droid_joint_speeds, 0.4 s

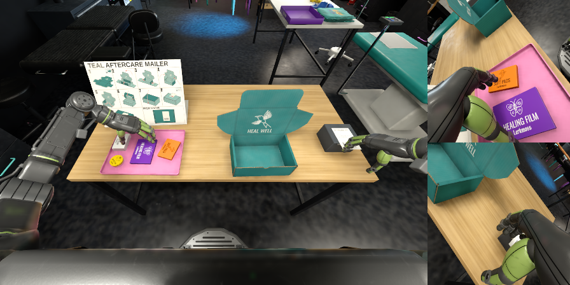R joints 34 102 -61 99 126 -32 -47, 373 -501 943, 0 0 -100, 91 42 0, 76, tips 15 1 124, 21 92 125, 4 92 126, -12 93 122, -27 93 108. L joints 38 44 -26 73 88 -89 -76, 487 312 892, 0 -1 -100, -9 100 -1, 96, tips 15 14 122, 21 -108 123, 4 -108 125, -13 -108 121, -28 -106 101. Torso joints 472. Base. Head 0 54. Camera 95 -1 1430, 58 0 -81, 0 -100 0

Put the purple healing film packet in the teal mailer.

[0.00, 0.00, 0.00, 0.00, 0.00, 0.00, 0.00, 0.21, 0.000, 0.000, 0.000, 0.000, 0.000, 0.000, 0.000, 0.000, 0.000, 0.000, 0.000, 0.000, 0.000, 0.000, 0.000, 0.12, -0.06, -0.07, -0.23, -0.01, -0.16, -0.33, 0.00, 0.000, 0.000, 0.000, 0.000, 0.000, 0.000, 0.000, 0.000, 0.000, 0.000, 0.000, 0.000, 0.000, 0.000, 0.000, 0.000, 0.000, 0.000, 0.000, 0.00, 0.00]
